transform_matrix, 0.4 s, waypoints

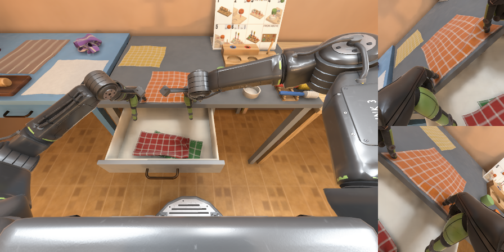R 519 1 853, -2 0 -100, 99 15 -2, 71, tips 15 -12 123, 15 103 124, 6 44 75, -10 40 66, -21 39 60. L 515 215 852, -2 -2 -100, -99 15 2, 73, tips 15 13 123, 15 -107 123, 7 -44 75, -10 -40 66, -21 -39 59. Base. Head 0 54. Camera 95 0 1304, 58 0 -81, 0 -100 0
right matrix: -0.153 0.988 -0.018 0.519 0.988 0.153 0.000 0.001 0.003 -0.018 -1.000 0.853; gripper: 0.071; thumb: 0.015 -0.012 0.123; index: 0.015 0.103 0.124; middle: 0.006 0.044 0.075; ring: -0.010 0.040 0.066; little: -0.021 0.039 0.060
left matrix: -0.151 -0.988 -0.023 0.515 -0.988 0.151 -0.016 0.215 0.020 0.021 -1.000 0.852; gripper: 0.073; thumb: 0.015 0.013 0.123; index: 0.015 -0.107 0.123; middle: 0.007 -0.044 0.075; ring: -0.010 -0.040 0.066; little: -0.021 -0.039 0.059
base: 0.000 0.000 0.000
head: -0.001 0.951

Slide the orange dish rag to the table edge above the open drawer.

right matrix: -0.160 0.987 -0.028 0.513 0.987 0.160 0.001 0.018 0.005 -0.028 -1.000 0.851; gripper: 0.066; index: 0.017 0.094 0.127; ring: -0.010 0.040 0.067
left matrix: -0.146 -0.989 -0.035 0.508 -0.989 0.146 -0.013 0.231 0.018 0.032 -0.999 0.850; gripper: 0.072; index: 0.014 -0.107 0.122
head: 0.001 0.950
